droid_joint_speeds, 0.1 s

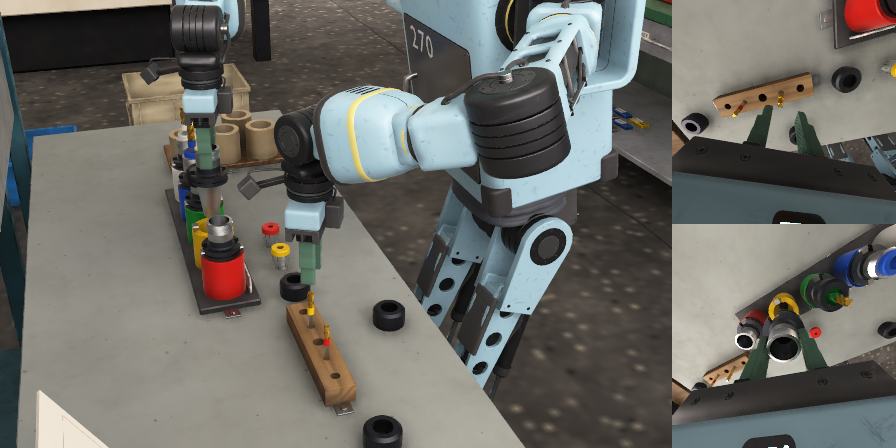R joints 102 9 -97 78 -87 83 -94, 487 0 214, 0 0 -100, -29 -96 0, 40. L joints 97 55 -106 116 -101 74 -144, 388 256 129, 0 0 -100, -47 -88 0, 32. Torso joints 506. Base. Camera 650 1184 727, -27 -84 -48, -95 31 0

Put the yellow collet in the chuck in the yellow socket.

[-0.11, -0.01, -0.06, -0.06, -0.08, -0.10, -0.03, 0.72, -0.12, -0.01, -0.03, -0.08, -0.11, -0.10, 0.15, 0.71, 0.000, 0.000, 0.000, 0.00]
